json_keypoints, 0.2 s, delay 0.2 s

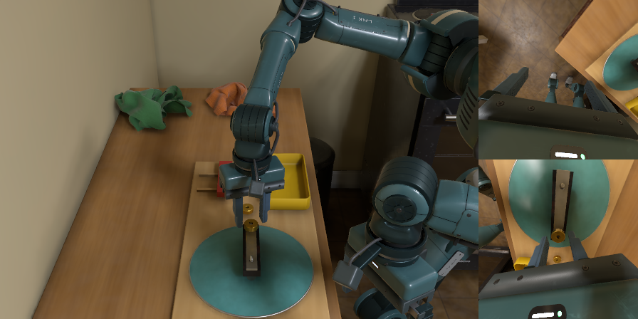R 526 -168 103, 0 0 -100, 99 -16 1, 38. L 514 174 193, 0 0 -100, 0 -100 0, 110. Base. Camera 874 495 752, -36 -74 -57, -90 44 -1
{"right": {"points": [525.1, -167.2, 222.8, 496.8, -163.1, 102.7, 554.4, -172.4, 103.0]}, "left": {"points": [513.7, 174.4, 312.7, 513.7, 109.3, 192.8, 513.6, 239.3, 192.7]}, "base": [0.0, 0.0, 0.000]}

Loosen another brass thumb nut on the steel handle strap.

{"right": {"points": [524.9, -166.9, 206.7, 496.7, -162.8, 86.6, 554.3, -172.0, 86.9]}, "left": {"points": [513.7, 174.3, 312.8, 513.7, 109.3, 192.9, 513.6, 239.3, 192.8]}, "base": [-0.2, -0.2, 0.000]}
